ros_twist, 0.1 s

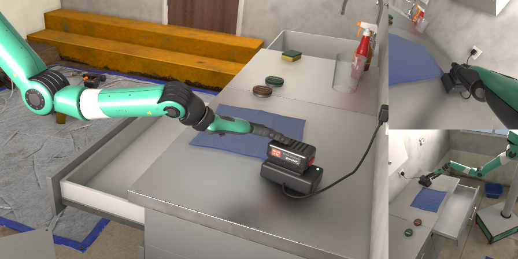R 746 -453 210, 25 -11 -96, 95 -16 27, 37, tips 72 128 92, 39 178 118, 8 191 123. Camera 244 -1269 815, 36 80 -48, 92 -38 5

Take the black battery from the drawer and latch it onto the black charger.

twist: {linear: {x: 0.095, y: -0.023, z: 0.005}, angular: {x: -0.03, y: 0.00, z: -0.33}}
gripper: {position: 0.022}
thumb: {thumb_x: 0.000, thumb_y: 0.000, thumb_z: 0.000}
index: {index_x: 0.000, index_y: 0.000, index_z: 0.000}
middle: {middle_x: -0.007, middle_y: -0.017, middle_z: 0.020}
